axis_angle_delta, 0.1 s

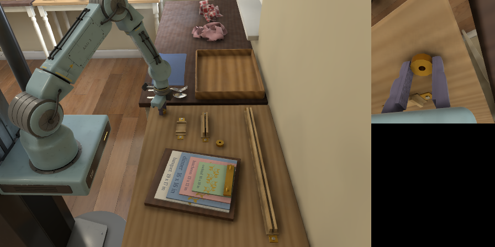R 372 380 18, 1 0 -100, 28 96 0, 27. Base. Camera 544 -650 819, -6 75 -65, 100 4 -4

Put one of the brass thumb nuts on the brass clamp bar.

position: 0.0 0.0 -0.2; rotation: -0.88 0.36 -0.32 0.2; gripper: 0.0
base: 0.0 0.0 0.0
